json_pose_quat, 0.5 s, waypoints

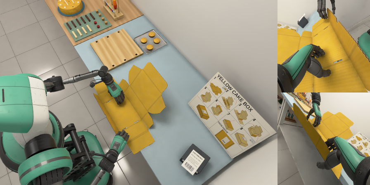R 378 -140 792, 29 25 -92, 69 61 38, 61, tips 15 9 124, 21 84 125, 4 87 125, -13 86 121, -27 88 109. L 472 132 777, 0 0 -100, -22 98 0, 62, tips 15 -8 124, 21 -85 125, 4 -86 125, -12 -86 122, -27 -88 109. Base. Camera 330 -482 1965, 22 43 -88, 88 -47 -1
{"right": {"position": [0.378, -0.140, 0.792], "rotation": [0.081, 0.405, 0.893, 0.178], "gripper": 0.061, "thumb": [0.015, 0.009, 0.124], "index": [0.021, 0.084, 0.125], "middle": [0.004, 0.087, 0.125], "ring": [-0.013, 0.086, 0.121], "little": [-0.027, 0.088, 0.109]}, "left": {"position": [0.472, 0.132, 0.777], "rotation": [0.001, -0.109, 0.994, -0.001], "gripper": 0.062, "thumb": [0.015, -0.008, 0.124], "index": [0.021, -0.085, 0.125], "middle": [0.004, -0.086, 0.125], "ring": [-0.012, -0.086, 0.122], "little": [-0.027, -0.088, 0.109]}, "base": [0.000, 0.000, 0.000]}

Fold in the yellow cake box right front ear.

{"right": {"position": [0.450, -0.103, 0.793], "rotation": [0.050, 0.390, 0.911, 0.126], "gripper": 0.062, "thumb": [0.015, 0.007, 0.124], "index": [0.021, 0.085, 0.125], "middle": [0.004, 0.086, 0.125], "ring": [-0.013, 0.087, 0.121]}, "left": {"position": [0.472, 0.134, 0.762], "rotation": [-0.008, -0.112, 0.993, 0.020], "gripper": 0.064, "index": [0.020, -0.087, 0.125], "middle": [0.004, -0.087, 0.127]}}
